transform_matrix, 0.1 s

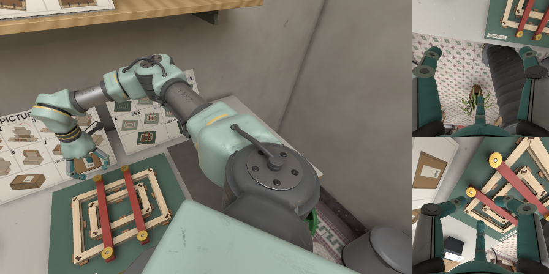R 573 -275 155, 1 0 -100, -87 49 -1, 59, tips 0 -38 147, 33 19 147, -32 19 146. L 443 85 346, 0 0 -100, 0 -100 0, 142, tips 0 82 147, 71 -41 147, -71 -41 147. Base. Head -65 44. Camera 62 -76 685, 29 -65 -70, -91 -42 0
right matrix: -0.494 -0.869 0.007 0.573 -0.869 0.494 0.000 -0.275 -0.004 -0.007 -1.000 0.155; gripper: 0.059; thumb: 0.000 -0.038 0.147; index: 0.033 0.019 0.147; middle: -0.032 0.019 0.146
left matrix: 1.000 0.001 -0.002 0.443 0.001 -1.000 0.001 0.085 -0.002 -0.001 -1.000 0.346; gripper: 0.142; thumb: 0.000 0.082 0.147; index: 0.071 -0.041 0.147; middle: -0.071 -0.041 0.147
base: 0.000 0.000 0.000
head: -1.141 0.772

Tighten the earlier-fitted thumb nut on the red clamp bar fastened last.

right matrix: -0.236 -0.972 -0.001 0.552 -0.972 0.236 -0.002 -0.272 0.002 0.000 -1.000 0.210; gripper: 0.060; middle: -0.033 0.019 0.146
left matrix: 1.000 0.001 -0.003 0.444 0.001 -1.000 0.000 0.085 -0.003 0.000 -1.000 0.346
